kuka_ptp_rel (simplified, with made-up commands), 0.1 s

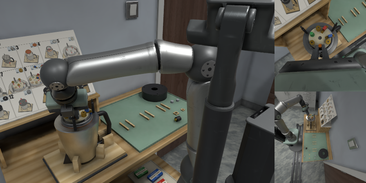R joints -38 0 20 98 -31 82 91, 352 279 235, 44 -26 -86, -49 -87 1, 11. Torso joints 310. Base. Camera -242 484 620, 70 -56 -45, -62 -78 0

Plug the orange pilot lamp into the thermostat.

PTP_REL {A1 0.01, A2 -0.01, A3 0.00, A4 0.24, A5 -0.01, A6 -0.20, A7 0.11}
GRIP(0.0)
